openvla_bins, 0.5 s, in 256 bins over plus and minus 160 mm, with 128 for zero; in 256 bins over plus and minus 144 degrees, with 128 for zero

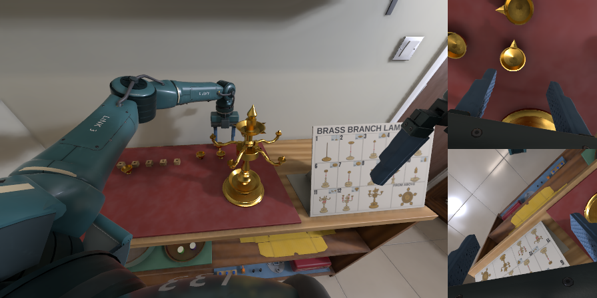R 260 48 174, 0 80 60, -90 -26 35, 110. L 2 -45 663, -1 79 61, 100 -3 4, 62. Base. Head 26 37. Camera 487, 0 -80 -60

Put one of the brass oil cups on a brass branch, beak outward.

128 128 128 128 128 128 255 115 145 148 128 124 125 143 128 128 128 128 128
